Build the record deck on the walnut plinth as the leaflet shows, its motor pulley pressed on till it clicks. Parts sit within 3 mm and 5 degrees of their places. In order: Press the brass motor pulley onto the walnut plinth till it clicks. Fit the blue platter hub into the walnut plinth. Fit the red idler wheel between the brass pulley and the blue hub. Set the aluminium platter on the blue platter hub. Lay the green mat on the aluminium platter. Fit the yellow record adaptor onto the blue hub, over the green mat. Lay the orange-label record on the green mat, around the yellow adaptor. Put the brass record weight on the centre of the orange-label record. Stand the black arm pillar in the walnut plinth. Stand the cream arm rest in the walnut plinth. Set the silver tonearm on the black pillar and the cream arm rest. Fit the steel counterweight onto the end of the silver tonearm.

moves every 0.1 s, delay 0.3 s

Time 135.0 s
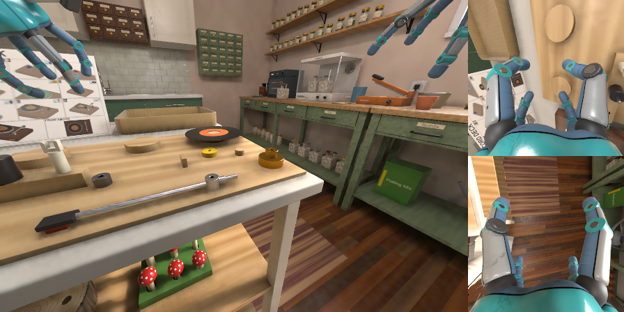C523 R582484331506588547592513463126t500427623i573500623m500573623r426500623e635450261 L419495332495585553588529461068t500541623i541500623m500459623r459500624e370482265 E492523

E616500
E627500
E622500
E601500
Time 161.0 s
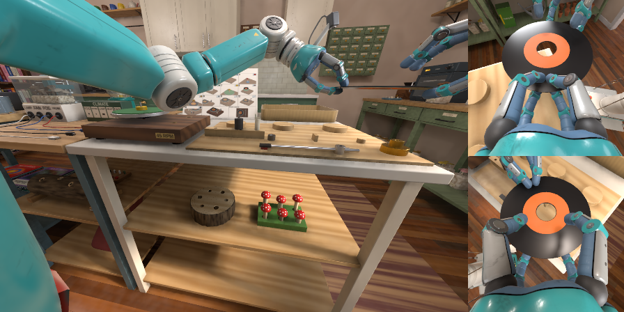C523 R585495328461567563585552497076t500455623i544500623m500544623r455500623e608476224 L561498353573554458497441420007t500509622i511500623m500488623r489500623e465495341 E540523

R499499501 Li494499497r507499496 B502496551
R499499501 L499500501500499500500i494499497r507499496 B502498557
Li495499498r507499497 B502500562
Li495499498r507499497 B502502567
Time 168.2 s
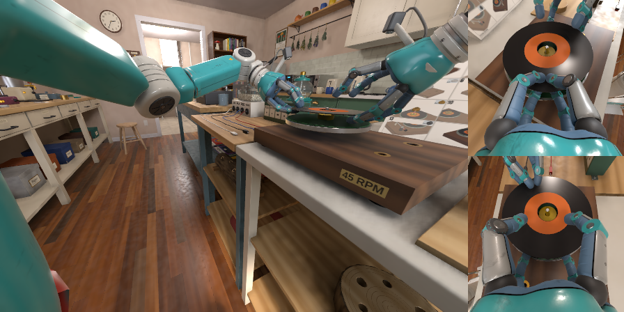C523 R564508338466567566584553490076t500455623i544500623m500545623r455500623e600481232 L542512365569554451490440420008t500509623i510500623m500488623r489500623e455499342 E540523

R503498494 Li497499499m499508496r507498497
R503498494 Li497499499m499508496r507498497
R502498494m500500499 Li497499499m499508496r507498497
R502498494 Li497499499m499508496r507498496
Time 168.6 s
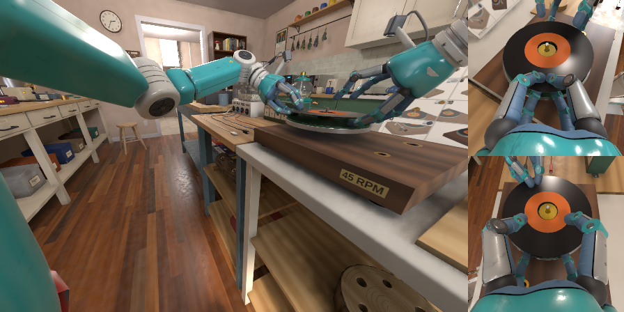C523 R564509336466567566584553490075t500455623i544500623m500543624r455500623e602481231 L542512364569554451490440420008t500509623i510500623m500488623r489500623e455499342 E540523

R502498494m500500499 Li497499499m499508496r507498496
R502498495m500501500 Li497499498m499508496r507498496
Lt500498499i497499498m499508496r506498497
Li497499498m499507496r506498497
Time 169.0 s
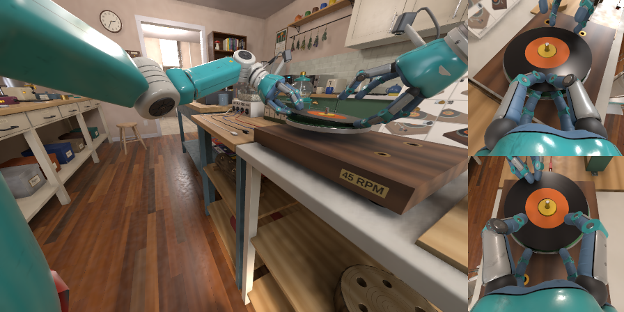C523 R565509334466567566584553490075t500455623i544500623m500543623r455500623e604481228 L542512365569554451490440420007t500509623i510500623m500489623r490500623e455499342 E540523

Li497499499m499507496r506498497
R499498499 Li497499499m499507496r506498497
Li497499499m499507496r506498497
Li497499499r506498497
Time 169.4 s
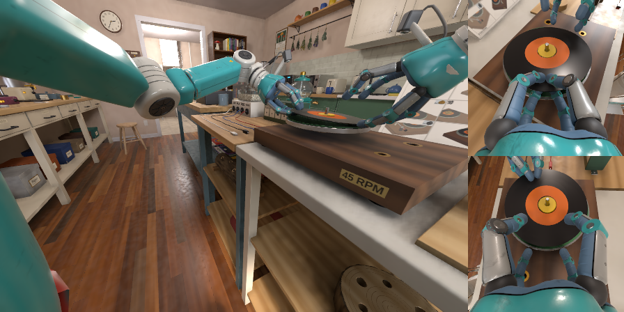C523 R566509333466567566584553490076t500455623i544500623m500544623r455500623e604481228 L542512365569554451490441420007t500509623i510500623m500489623r490500623e455499342 E540523

R499498499 Li497499499r506498497
Li497499499r506498497
Li497499499r506498497
Li497499499r506498497
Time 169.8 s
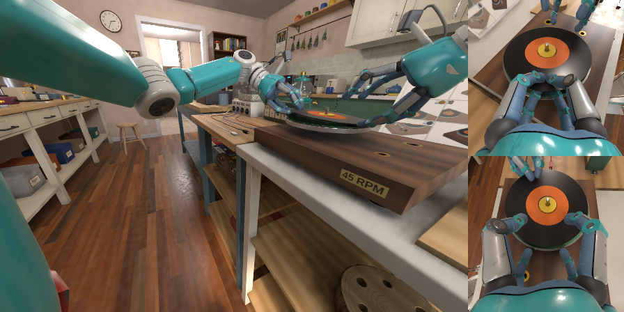C523 R566509333466567566584553490076t500455623i544500623m500544623r455500623e604481228 L542512365569554451490441420007t500509623i510500623m500489623r490500623e455499342 E540523

Li497499499r506498497
R499497499 Lt500499499i498499499m500505498r504499498
R500496498 L499498500t500499500i499500500m500501500r501500500
R501493497 L499497500t500501500i501500500m500499500r499500500
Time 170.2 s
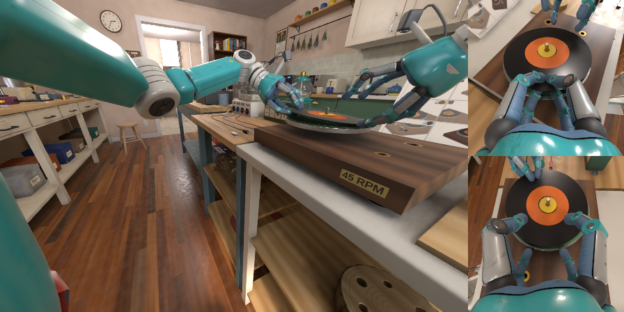C523 R566508333466567566584553490076t500455623i544500623m500544623r455500623e604481228 L542512365569554451490441420007t500509623i510500623m500489623r490500623e455499342 E540523

R502485495 L498496500t500503500i503500500m500498500r498500500
R502479494 L497496500t500504500i504500500m500497499r497500499
R501478496 L495496502t500506500i505500500m500495500r495500500
R501478496500501499500 L494497503t500513500i512500500m500487500r488500500
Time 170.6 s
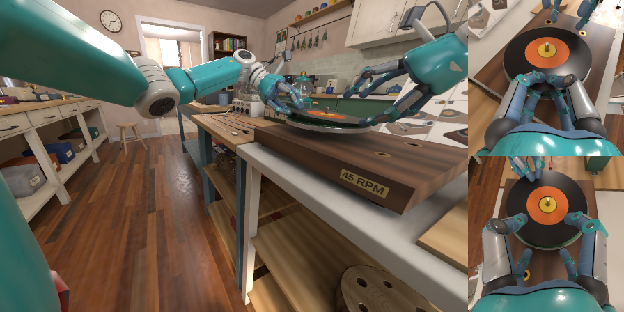C523 R566507332466567566584553490076t500455623i544500623m500544623r455500623e605479227 L542512365569554451490441420008t500510623i511500623m500488623r489500624e455499342 E540523

R505476490497505496500 L493497504t500520500i519500500m500480500r480500500
R511474480493508493500 L492496504t500524500i525500500m500475500r475500500
R517477470491511490500 L492494504t500524500i526500500m500475500r475500500
R523484462490514489500 L493491504m500483500
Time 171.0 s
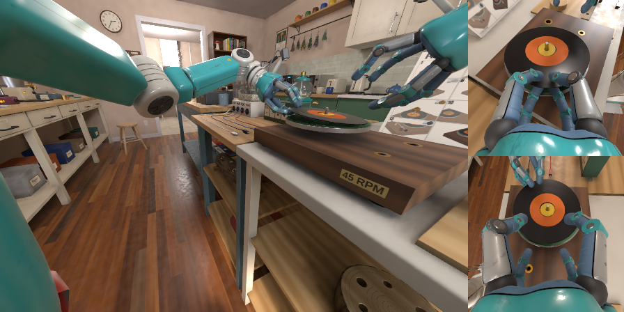C523 R567497330468568566585552488076t500455623i544500623m500544623r455500623e606473226 L540511366569554451490441420027t500520623i519500623m500480623r481500623e454498342 E540523

R526489458491515489500 L494484504
R526493457492515489500 L494479503
R526495457494514490500 L496481501
R527496457495514492500 L499484499501500500500
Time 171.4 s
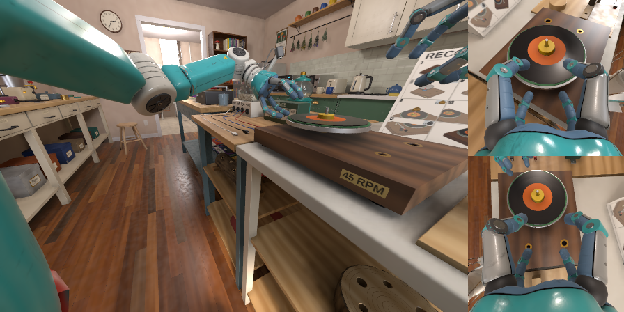C523 R575490318487578561587538469076t500455623i544500623m500544623r455500623e610462220 L537509368569554451490441420076t500545623i543500624m500456623r456500624e453497343 E540523

R528496457496514494500 L502487495504499502500
R527496457497513496500 L503488491507498503500
R527497456497512498500 L504490487511496505500
R527497456497512500500 L505493485515495507500
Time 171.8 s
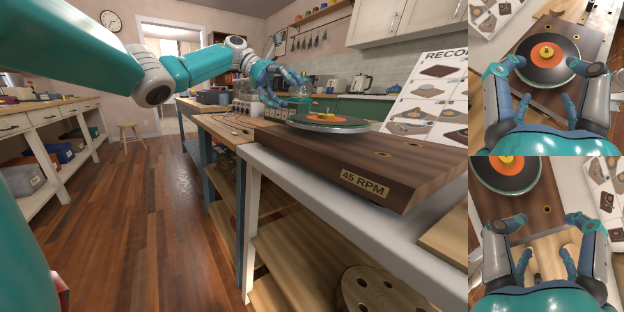C523 R587488299512584553582522447076t500455623i544500623m500544623r455500623e615455207 L536502369569554451490441420082t500547623i547500623m500452623r453500623e452493344 E540523

R527496457498511502500 L507494483517495508500
R528496457498511503500 L508494482518494508500e498493502
R528497457498511503500 L509494480519494508500e500494501
R527496457498511503500 L509494477519494508500
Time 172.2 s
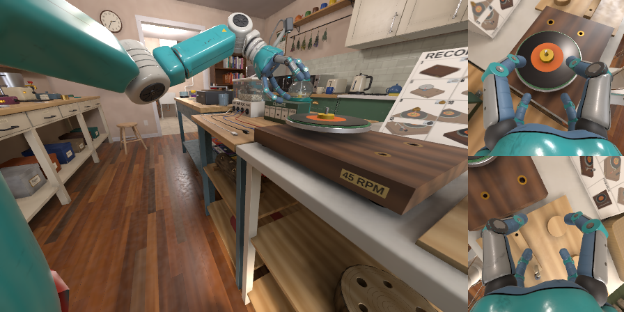C523 R601487277525585546569517430076t500455623i544500623m500544623r455500623e620452186 L538498364565568468500457410082t500548623i547500623m500452623r453500623e448490346 E540523

R527496457497512502500 L511494472519494507500
R527496457497512501500e493494458 L514494469518495507500
R527497458498512500500e490493460 L514495470516495507500
R525497460498511498500 L511496474515495505500
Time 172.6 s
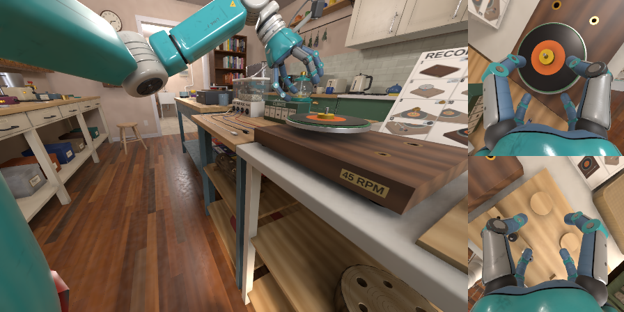C523 R612486260528588540557518420076t500455623i544500623m500544623r455500623e620451171 L542497356559580492511482402082t500548623i547500623m500452623r453500623e449487346 E540523

R521497465498510497500 L508497480513496504500
R517497472499508497500 L506497485510497504500
R512498480500506497500 L505497489507498503500
R508498487500504498500 L503498493505499502500
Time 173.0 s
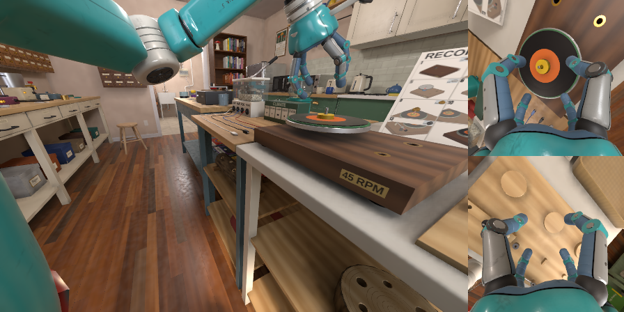C523 R625485240535589530540515410076t500455623i544500623m500544623r455500623e614448151 L548495344550584520520511403082t500548623i547500623m500452623r453500623e459481345 E540523

R504498494
R501498498 L500499499
hold
L499498499
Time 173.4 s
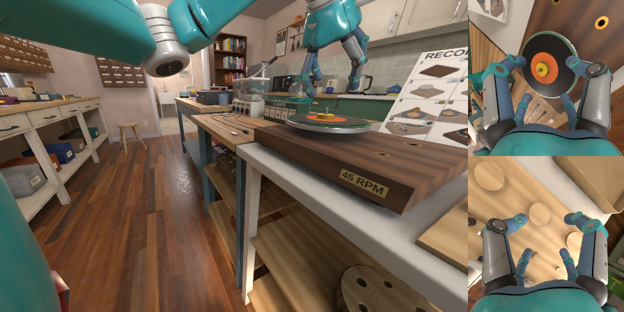C523 R630484232540587527533514407076t500455623i544500623m500544623r455500623e612448145 L550495340546584530522522405082t500548623i547500623m500452623r453500623e463479345 E540523

R499498499
R499493499e501498501 L499493500e498490500
R499486499e502494502 L499486499e496478500
R499479499e503489502 L499478499e495469500
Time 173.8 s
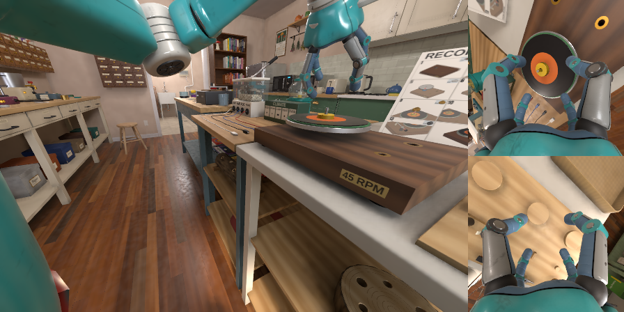C523 R630484231540588527533513407076t500455623i544500623m500544623r455500623e612448145 L550494340546584530522522405082t500548623i547500623m500452623r453500623e463479344 E540523

R499474499e503486503 L499475499e496466499
R499471500e503485503 L499471500e496464499
R500475499e502485503 L500475499e497470499
R500478499e502485502 L500478499e498474499
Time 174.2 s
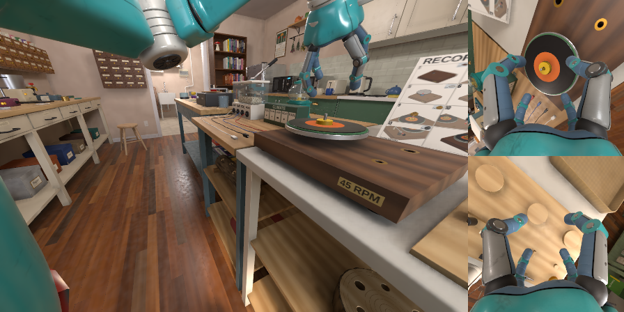C523 R630484231540587527533514407076t500455623i544500623m500544623r455500623e613450145 L550494340546584530522522405082t500548623i547500623m500452623r453500623e462475345 E540523

R500478500500500499500e502485502 L500479499e498475499
R499478500e502485502 L499478500e498475499
R499479499e502486502 L499479500e498475499
R500481499e502486501 L499481499e498475499
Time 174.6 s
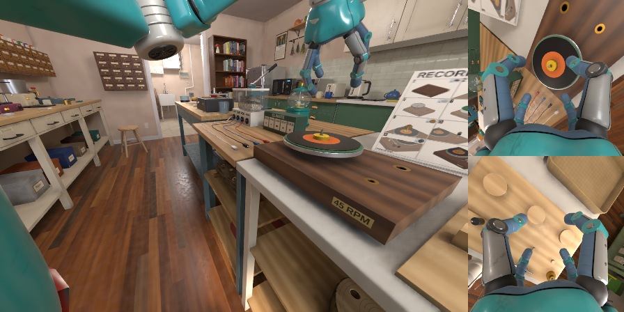C523 R630483231540588527533514407076t500455623i544500623m500544623r455500623e614454147 L550493340546584529522522405082t500548623i547500623m500452623r453500623e460471344 E540523

R500486499e502489502 L499486499e498479500
Le497488500
R499498500
hold
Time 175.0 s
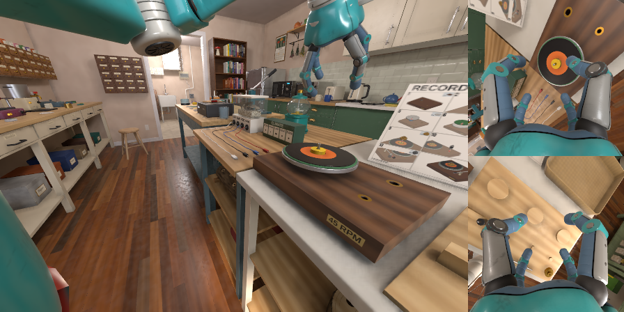C523 R630484232541587527533513407076t500455623i544500623m500544623r455500623e615457147 L550494340546584529522522405082t500548623i547500623m500452623r453500623e459470344 E540523

hold
hold
hold
B496500494
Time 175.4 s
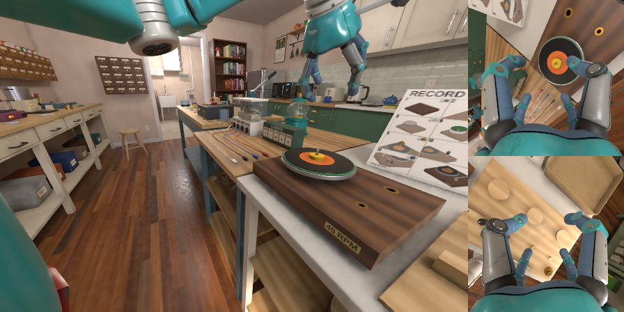C523 R630486232541587527533513407076t500455623i544500623m500544623r455500623e615459148 L550496340546584529522521405082t500548623i547500623m500452623r453500623e459470344 E540523

B489500482
B481500467
R498497495 L499496496 B473500455
B467499442
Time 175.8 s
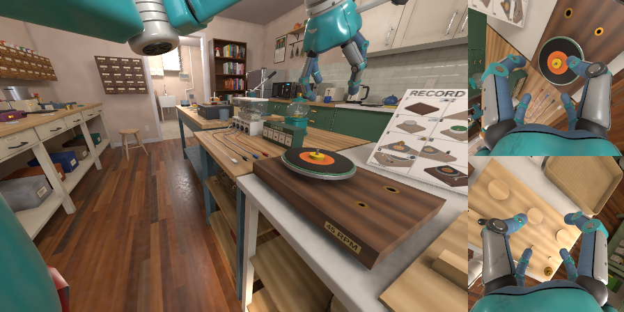C523 R630486232541587527533513407076t500455623i544500623m500544623r455500623e613459145 L550496340546584529522521405082t500548623i547500623m500452623r453500623e459470343 E540523

R499498498500501500500 B462498431
R500499499 L501499500 B458498420
B457497411
L500498498 B456496405
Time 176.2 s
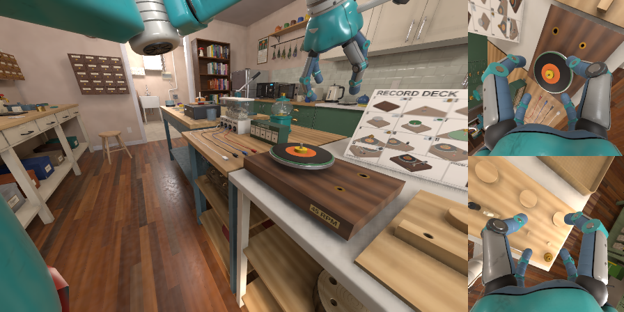C523 R630486231541587527533513407076t500455623i544500623m500544623r455500623e615459147 L550496340546584529522522405082t500548623i547500623m500452623r453500623e459470344 E540523

R500499500 B457496402
L500499500 B460494405
B465492414
B470491423
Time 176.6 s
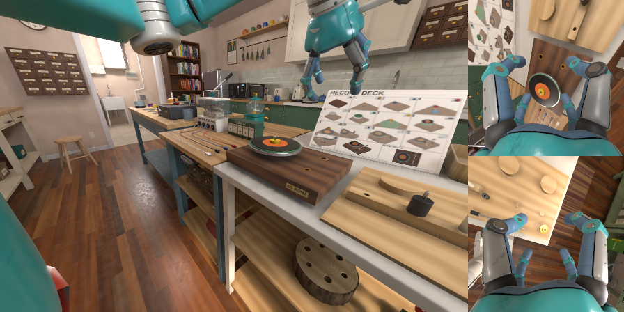C523 R630486231541587526532513406076t500455623i544500623m500544623r455500623e615459147 L551496340546584529522522405082t500548623i547500623m500452623r453500623e460470344 E540523

L500500501 B477490434
R500499501 B485489447
B493488461
L500500502 B499487466
